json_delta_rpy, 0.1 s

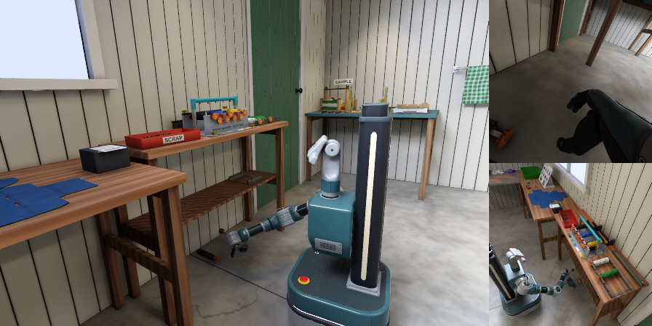R 624 -165 81, 34 -11 -93, -14 -99 6, 59, tips 15 10 125, 24 84 126, 6 84 125, -10 40 66, -21 39 60. Base. Camera -150 1074 1015, 47 -85 -25, -88 -48 -4

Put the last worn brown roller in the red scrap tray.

{"base": {"forward": 9.5, "left": 1.2, "turn_left": 0.0}}
